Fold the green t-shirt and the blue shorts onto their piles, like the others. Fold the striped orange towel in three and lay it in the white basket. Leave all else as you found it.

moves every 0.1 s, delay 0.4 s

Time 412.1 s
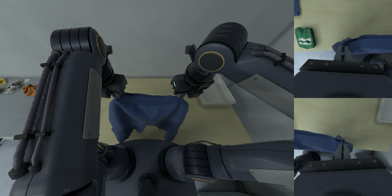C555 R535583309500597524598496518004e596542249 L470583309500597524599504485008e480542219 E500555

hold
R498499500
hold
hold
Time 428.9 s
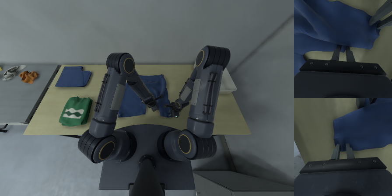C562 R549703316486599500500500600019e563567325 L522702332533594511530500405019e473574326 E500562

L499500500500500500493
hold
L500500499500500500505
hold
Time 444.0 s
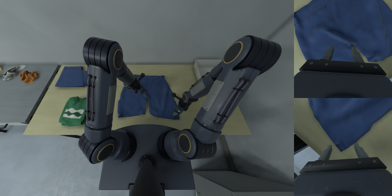C562 R558683318492600501559505580073e571548306 L488677363522593529577502437057e470552311 E500562

R482500503500516498504 L497501532504488499500
R478501503500516499500 L500503533504490499500
R474502502500516499500 L503504533504490499500e522523508
R469504502499517499500 L508506533504490499500e525527507
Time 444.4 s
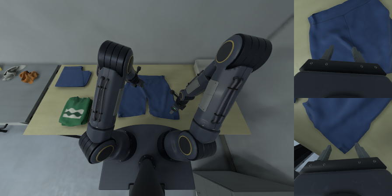C562 R553683319493600500574505567077e563547308 L485675377516592536590501456061e478557312 E500562

R465504501499517498504 L510509532505490499503e525530507
R462505501499517498500 L512511532505490499500
R463505500500515499500 L513511529504490499500
R475504499500510500500 L509507518503493499500e509520505
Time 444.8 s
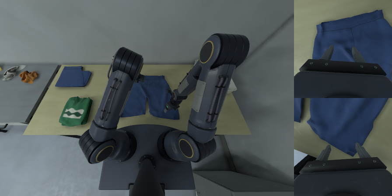C562 R542684321496600501588504547081e550548310 L486678391511590542595502470061e487566315 E500562

R491501499 L504502506e492502506
Le485493506
R500500499500500500503 Le486494506
R489502500500504500500 L504503507501498499500e496506506
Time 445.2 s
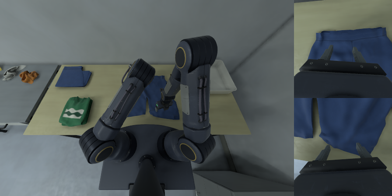C562 R529686321498600501596502528085e534550310 L491682402507588548598502483064e495578317 E500562

R472505500500510499500 L511510519502494499500e512526505
R470505500500510499500 L513511519502494499500e514528504
R484503499 L508505509e501511504
L502499501501499500500e490498506
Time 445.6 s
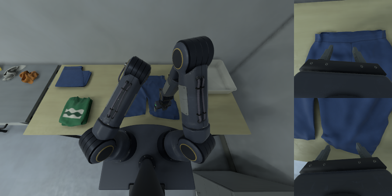C562 R527687321498600500597502525085e532551310 L492683404507587549599501484064e491576319 E500562

Le487495506
Le486496506
L499499499e486496506
Le487497506
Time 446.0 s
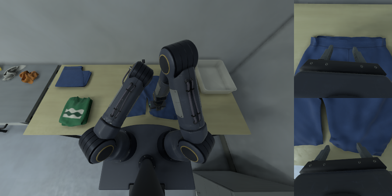C562 R519689322499600501599501516088e524553308 L496686409504586551599501490064e493582321 E500562

Le489498505
R492501499500503500500 L504503504501498500500e496507505
R476505499500509499500 L512510515502495499500e511524504
R470507499500510499500 L515513518502494499500e516531503
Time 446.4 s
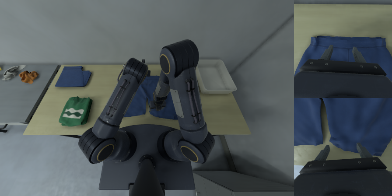C562 R519688322499600501599501516088e524552308 L495686409504586551599501490064e487580323 E500562

R481504499500506499500 L510507510e507519503
L503501502501499500500e496504503
R499499499 Le491498504
R499500499500500501503
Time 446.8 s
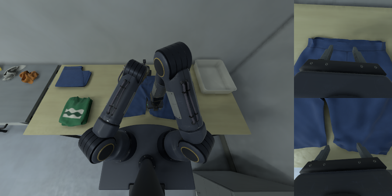C562 R512690321500600500600500507088e516555306 L499689414502585553600500495064e490587324 E500562

R492502500500503500500 L504503504501498500500e498508503
R485503499500505500500 L509507508501497499500e503517503
R487503499500504500500 L507506506501497499500e504515502
R495501499 Le504507500
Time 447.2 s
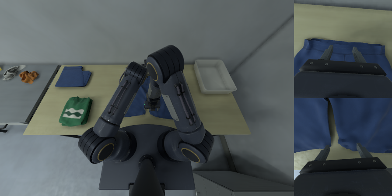C562 R510691321500600500600500505088e514555305 L500690415502585553600500496064e488588326 E500562

hold
R500499499
L500499499
hold
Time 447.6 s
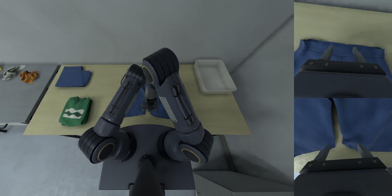C562 R506692321500600500600500500091e511557304 L503692417500584554600500500064e489592326 E500562

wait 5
R498502499 L500502500
R496505499 L500504501e495506504
R496504499 L499504500e494505505
Le493501504
R499500499500500500503
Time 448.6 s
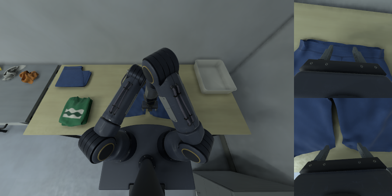C562 R506692321500600500600500500091e510557304 L503692417500584555600500500064e490593326 E500562

R497504499 L500503500
R492510499500500500504 L500509501
R492516500 L500514502e495515505
R494518500 L500515503e495517505
